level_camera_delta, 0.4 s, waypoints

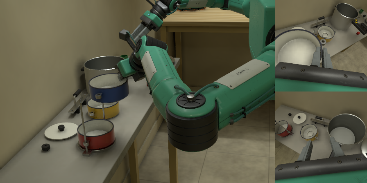R -41 447 1587, -73 65 -23, -30 0 95, 49. L -79 469 1222, -45 60 66, 81 -3 58, 6. Base. Camera 704, -3 39 92, 100 7 0

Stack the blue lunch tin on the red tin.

R499501501500500500500 L436505525500500500494 B500500500
